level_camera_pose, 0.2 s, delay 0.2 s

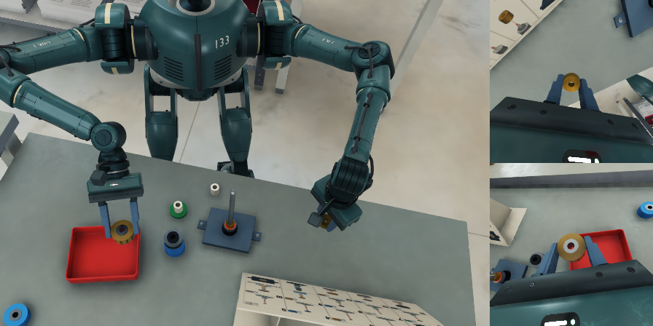R -210 908 389, 14 64 -76, -98 0 -18, 49. L 254 921 433, 0 100 1, -55 -1 84, 29. Base. Camera 1037, 6 84 53, 100 -7 0
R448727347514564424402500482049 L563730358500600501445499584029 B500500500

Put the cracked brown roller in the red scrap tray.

R433740343514564424402499482040 L563730358500600501445499584020
